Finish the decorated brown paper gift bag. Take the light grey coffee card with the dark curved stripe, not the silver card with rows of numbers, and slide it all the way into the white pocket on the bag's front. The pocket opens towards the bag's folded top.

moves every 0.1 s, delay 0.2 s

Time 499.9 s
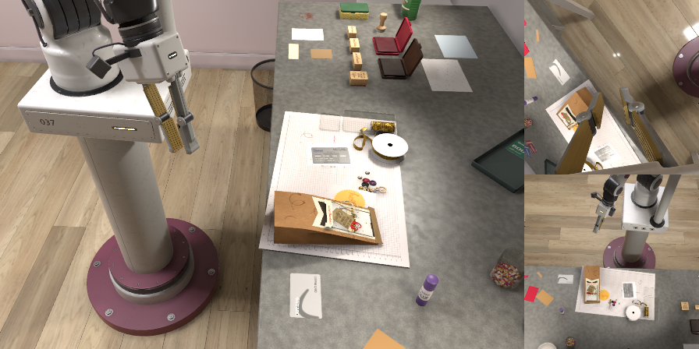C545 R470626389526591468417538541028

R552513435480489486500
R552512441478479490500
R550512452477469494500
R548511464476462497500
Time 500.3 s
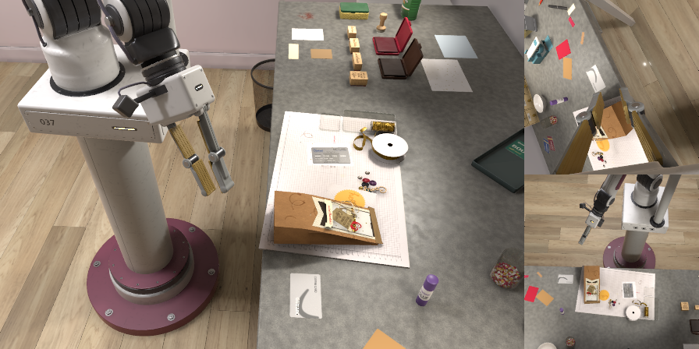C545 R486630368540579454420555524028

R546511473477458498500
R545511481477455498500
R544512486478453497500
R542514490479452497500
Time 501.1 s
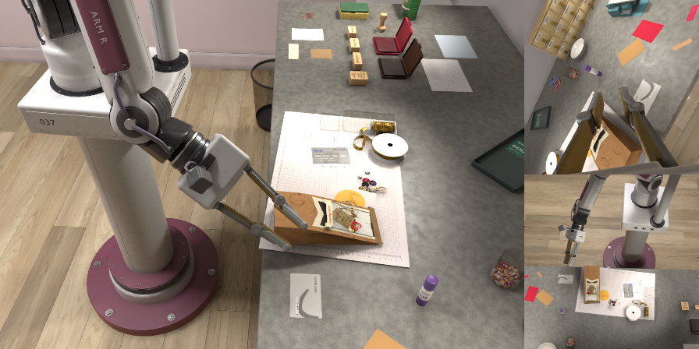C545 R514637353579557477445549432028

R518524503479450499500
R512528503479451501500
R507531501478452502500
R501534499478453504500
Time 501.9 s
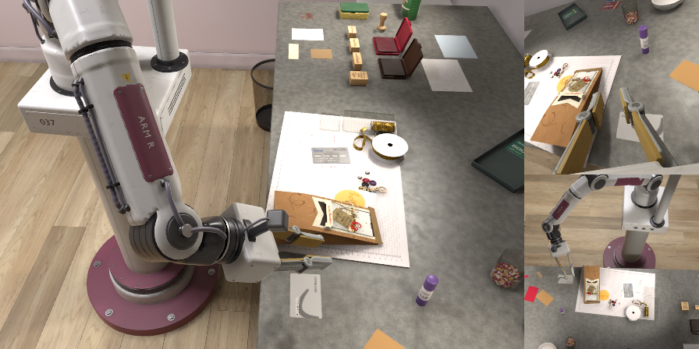C545 R523653353570562535537511408028

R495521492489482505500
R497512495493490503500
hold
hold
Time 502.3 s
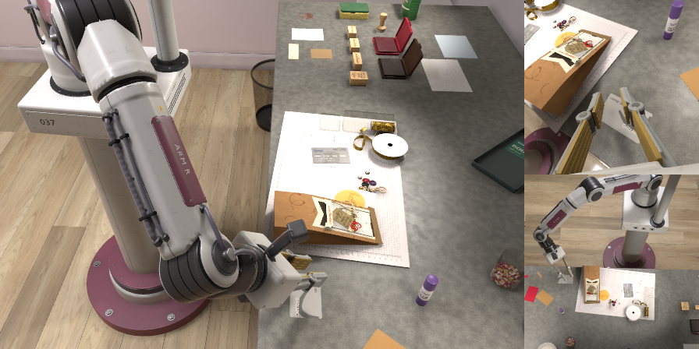C545 R521662350554573543561501421028

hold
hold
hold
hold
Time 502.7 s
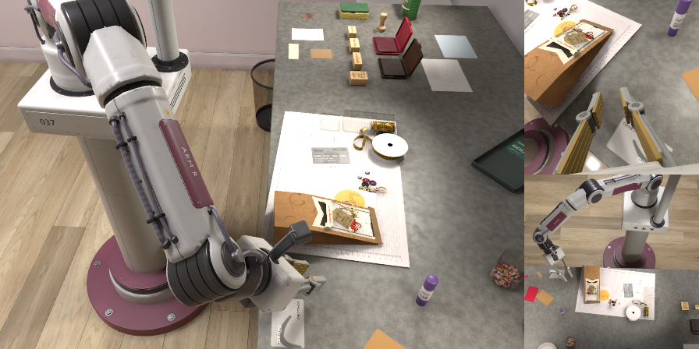C545 R521663350552574542564500423028

R497500495500501500500
R493501489500502500500
R486503479500503500500
R481504471500504500500
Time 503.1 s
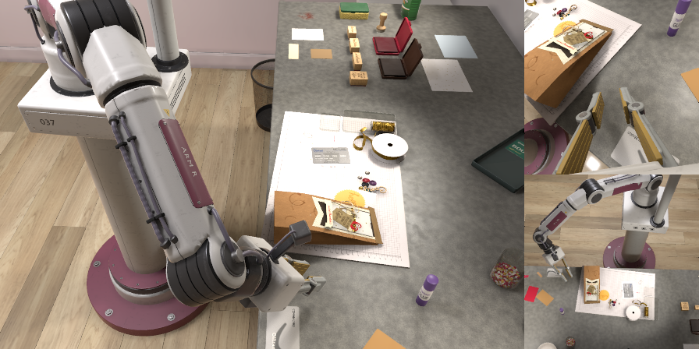C545 R520663349552574542563500422028

R478504466500505500500
R478505465500505500500
R480504469500505500500
R484504475500504500500
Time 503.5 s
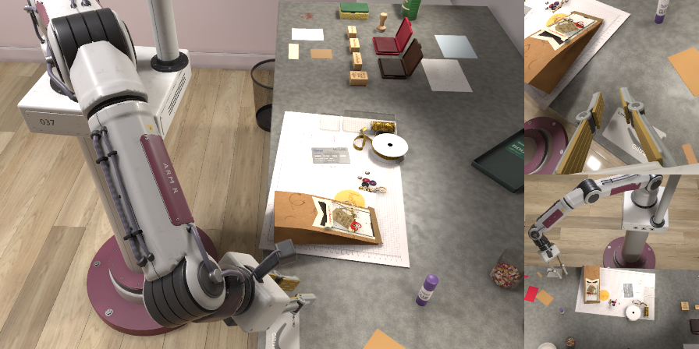C545 R514664340554574540559500420028

R490502484
R495502491
R498500496
hold
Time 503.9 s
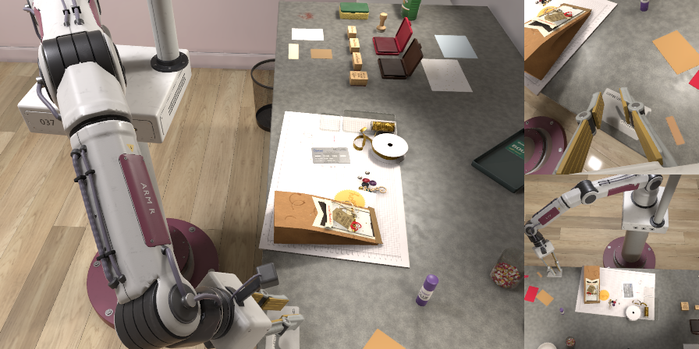C545 R510665334555574538557500418028

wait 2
R500501500
R500502500
R500503500
R500504500
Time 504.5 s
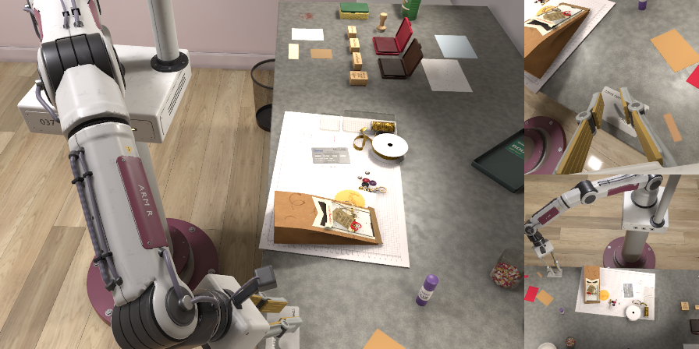C545 R510665333555574538557500418028

R500505501
R500505501
R500505500
R500505500
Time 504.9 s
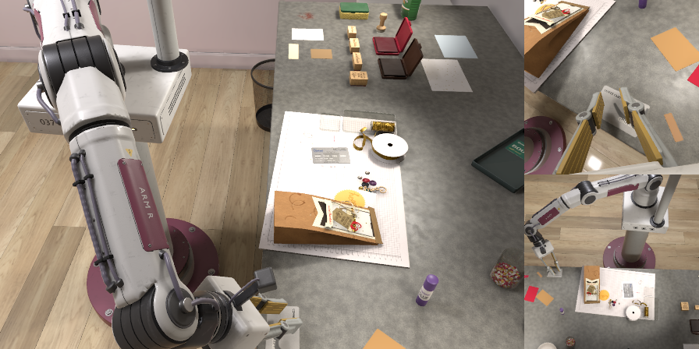C545 R510666334555574538557500418028

R500505500
R500505500
R500505500
R500505500
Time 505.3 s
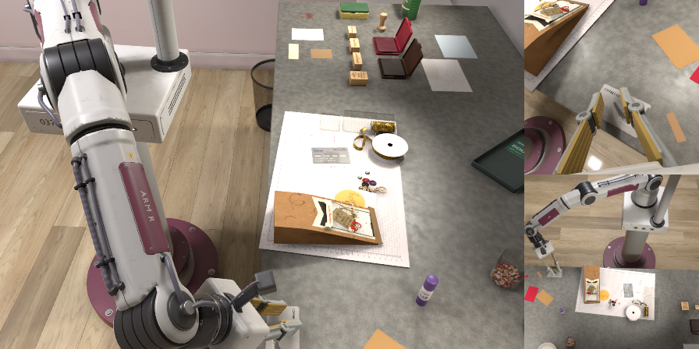C545 R510668334555574538557500418028

R500500500
hold
hold
hold
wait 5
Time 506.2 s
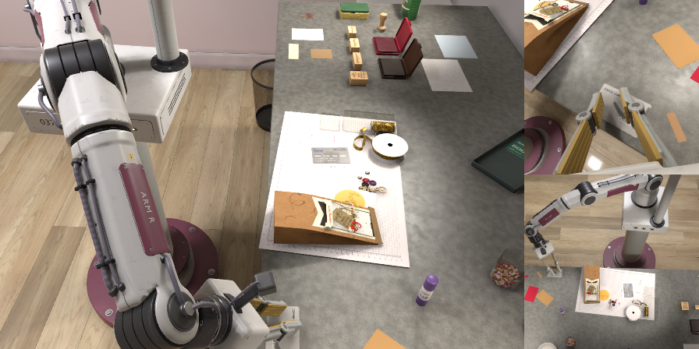C545 R510668334555574538557500418028

R500501500500501500500
R500501500500506500500
R499501500500512500500
R499501500500519500500
R498501500500524500500
R497501500500528500500
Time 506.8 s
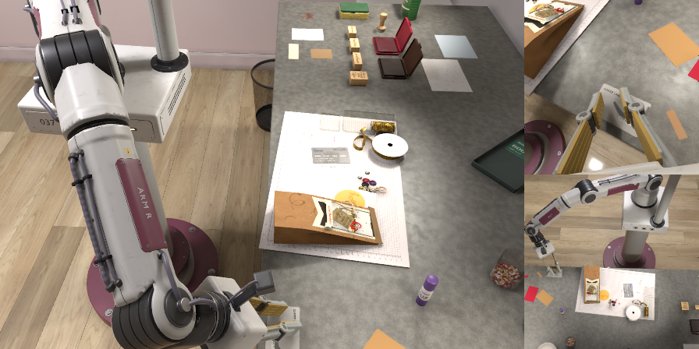C545 R510668333559574533549500413028

R496501500500532501500
R496501500500536501500
R496501500500538501500
R495501500500538501500
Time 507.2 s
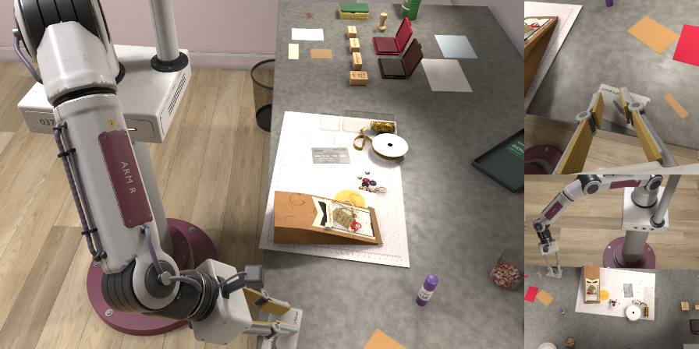C545 R509668333567574509514500401028

R494501499500536501500
R494501499500533501500
R495501499500530501500
R495501499501527500500
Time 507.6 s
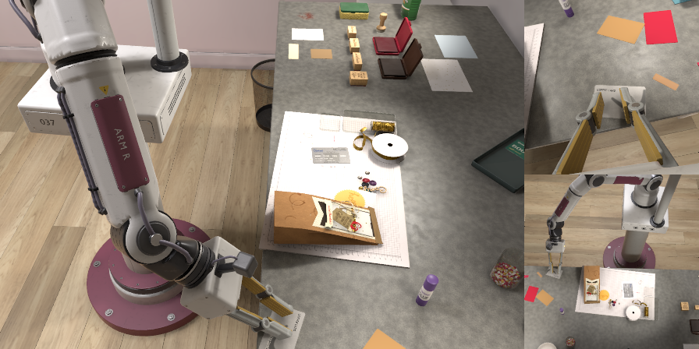C545 R508668333566574487481500402028

R496501499501525500500
R496501499500524500500
R497501499500522501500
R497501500500521501500
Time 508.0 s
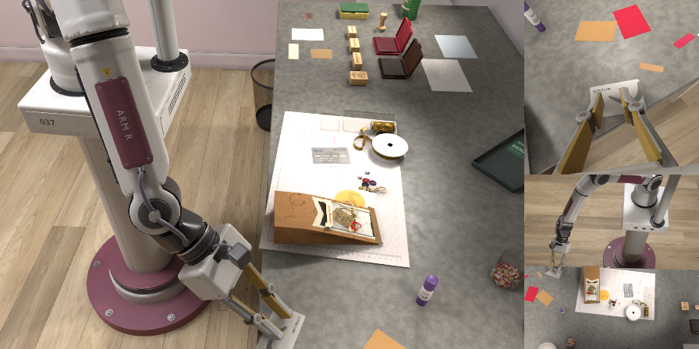C545 R507668333560574470455500411028

R497501499500520501500
R498501499500520500500
R497501499500520500500
R498501499500520500500
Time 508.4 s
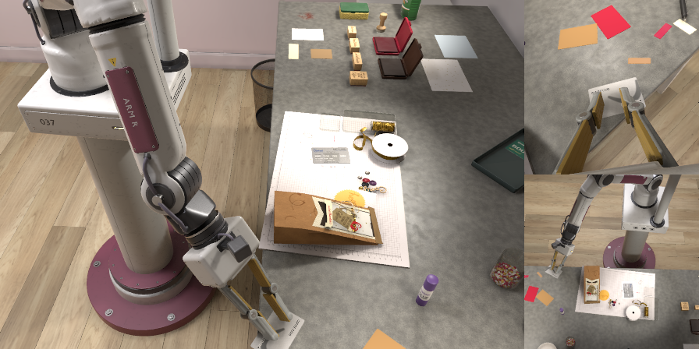C545 R506668333552574457437500423028

R497501498500520500500
R498501498500519500500
R497501498500519500500
R497500499501518500500
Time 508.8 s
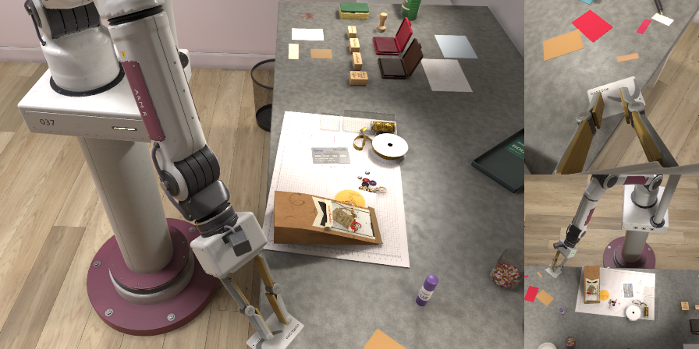C545 R505668332542574448422500437028

R498495499501514500500
R499491500
R500490499500504500500
hold
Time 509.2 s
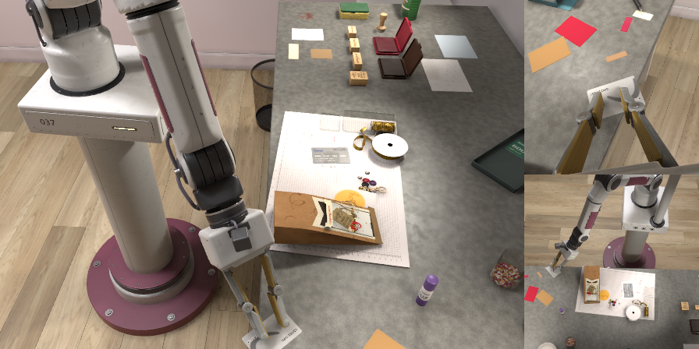C545 R504667332533575442413501451028

R500496499
hold
hold
hold
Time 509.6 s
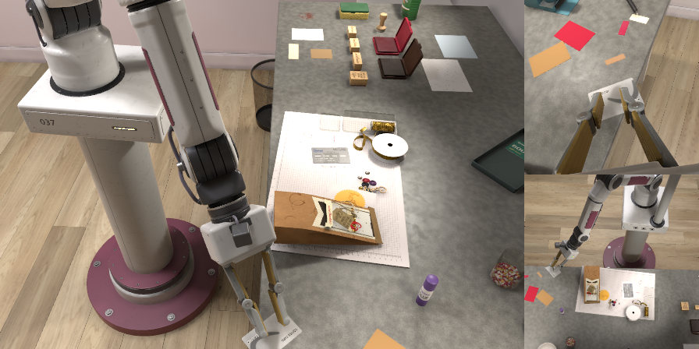C545 R504665332533575442413500451028

R500500499500495500500
R501500499499490500500
R501500499499486500500
R502500499499484499500
R502500499500483499500
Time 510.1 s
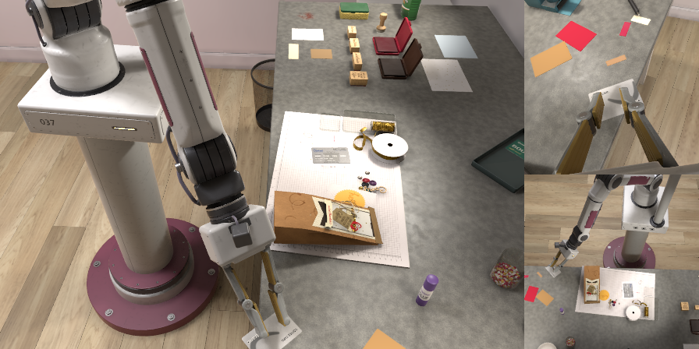C545 R504665332536574443415500447028

R502501500500482499500
R502501500500482499500
R502501500500481500500
R501501500500481500500
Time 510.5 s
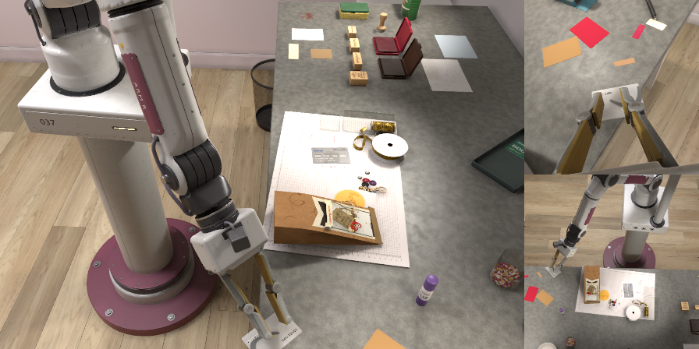C545 R505665331546574450426500433028

R502500500500480499500
R501501500500479499500
R502501500500477499500
R502501500499476499500
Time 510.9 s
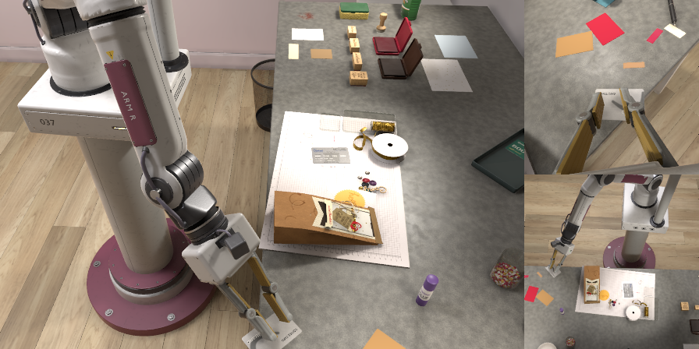C545 R506665331555573460441500420028

R502501500499474499500
R501503501499475499500
R500505500500478500500
R500505501500484500500
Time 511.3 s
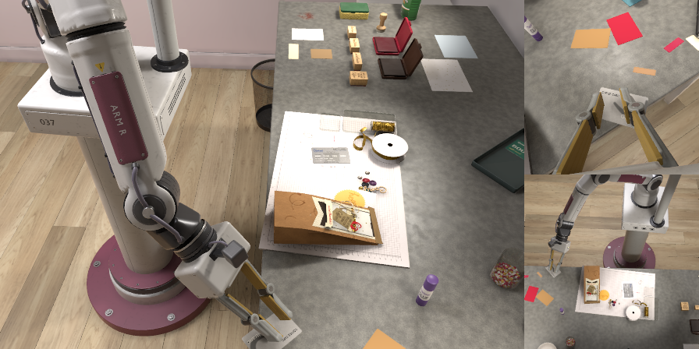C545 R507665331564572474462500407028

R499505500500490500500
hold
R500501500
hold
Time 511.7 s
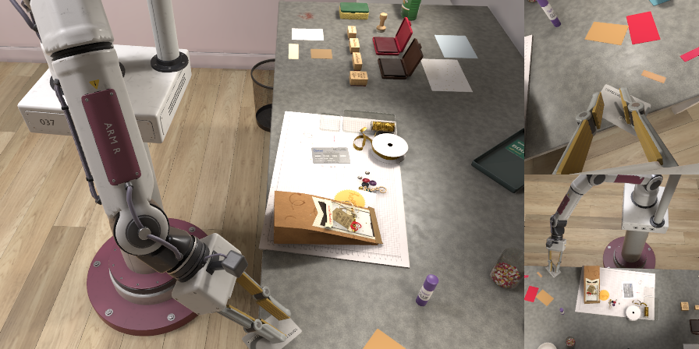C545 R506667331568572485479500402028

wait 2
R500501500
R500502500
R500503500
R500503500
R500503500
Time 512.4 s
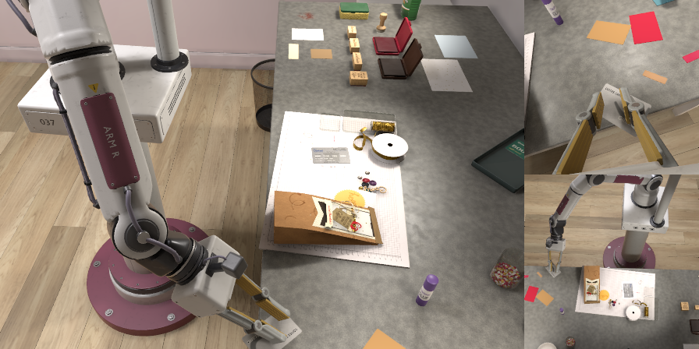C545 R506667331568572486480500402028

R500503500
R500503500
R500504500
R500500500
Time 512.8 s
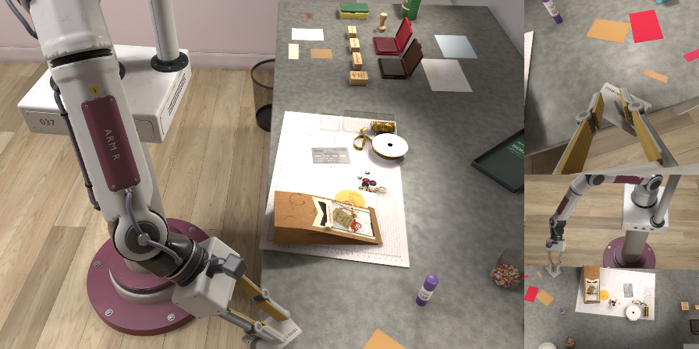C545 R506668331568572486480500402028

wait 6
R500501500
R500502500500501500500
R500502500500503500500
R500502500500507500500
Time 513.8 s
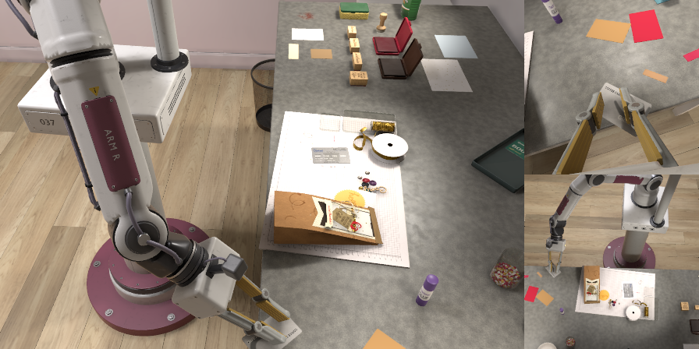C545 R506668331568572486479500402028

R499502500500512500500
R499502500500516500500
R498502499500519501500
R498502499501521501500
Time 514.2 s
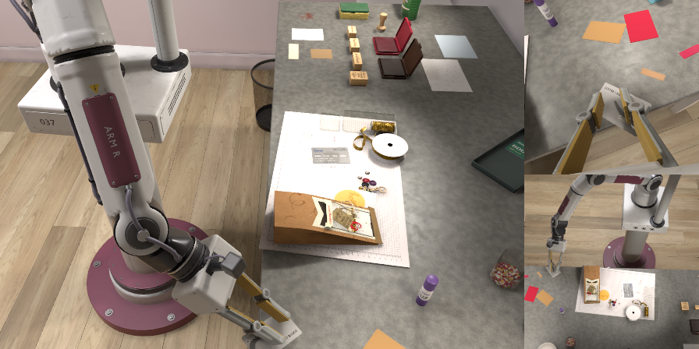C545 R506668331567571479470500405028

R497502499501522501500
R497502500501522500500
R497502500500522500500
R497502500500521501500
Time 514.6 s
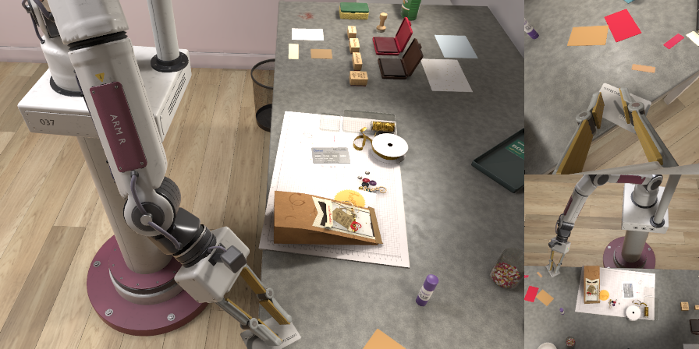C545 R506668330561572466450500413028

R497502499500521501500
R496502499501521501500
R496502500500521500500
R496502500500521500500
